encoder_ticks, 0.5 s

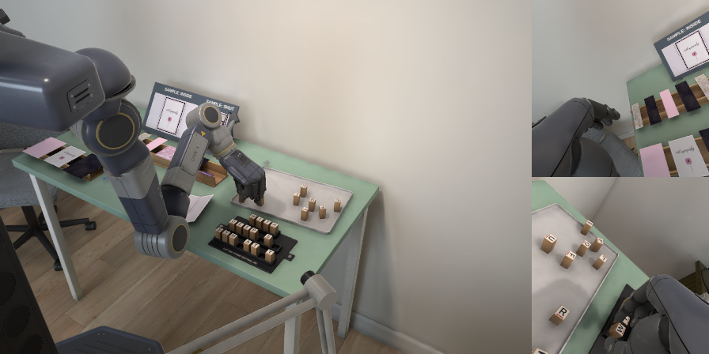R joints 34 16 -33 102 -32 -115 81, 389 -362 78, -1 0 -100, -14 -99 1, 11, tips 15 29 124, 15 65 126, 7 44 74, -10 41 66, -21 39 60. L joints 70 72 -52 111 65 -98 24, 455 330 321, 0 0 -100, -100 0 0, 96, tips 15 12 123, 21 -106 124, 4 -106 125, -13 -107 122, -28 -104 102. Torso joints 499. Base. Camera -504 -684 801, 78 25 -57, 30 -95 0
2440,2226,1677,3210,1682,734,2968,11,15,29,124,15,65,126,7,44,74,-10,41,66,-21,39,60,2848,2870,1458,3310,2792,931,2321,96,15,12,123,21,-106,124,4,-106,125,-13,-107,122,-28,-104,102,499,0,0,2048

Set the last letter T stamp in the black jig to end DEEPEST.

2257,2313,1749,3062,1716,754,3048,11,15,29,124,15,65,125,7,44,74,-10,41,66,-21,39,59,2849,2870,1458,3311,2793,931,2321,96,15,12,123,21,-106,124,4,-106,125,-13,-107,122,-28,-104,102,499,0,0,2048
